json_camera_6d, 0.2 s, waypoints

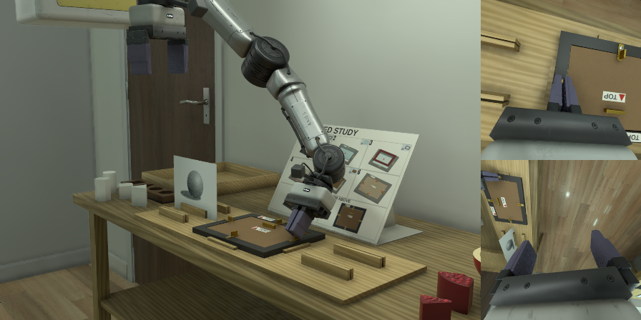R -142 -165 948, 3 99 17, -49 16 -85, 94. L 121 153 1173, -48 82 -30, -67 -12 74, 3. Base. Camera 1140, 0 -99 -16
{"right": {"position": [-0.142, -0.165, 0.948], "rotation": [0.869, 0.059, -0.492, -0.494, 0.160, -0.854], "gripper": 0.094}, "left": {"position": [0.121, 0.153, 1.173], "rotation": [-0.572, -0.554, -0.605, -0.665, -0.118, 0.737], "gripper": 0.003}, "base": [0.000, 0.000, 0.000]}

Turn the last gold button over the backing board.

{"right": {"position": [-0.142, -0.165, 0.948], "rotation": [0.869, 0.060, -0.491, -0.494, 0.160, -0.854], "gripper": 0.094}, "left": {"position": [0.120, 0.153, 1.173], "rotation": [-0.511, -0.544, -0.665, -0.745, -0.105, 0.658], "gripper": 0.000}, "base": [0.000, 0.000, 0.000]}
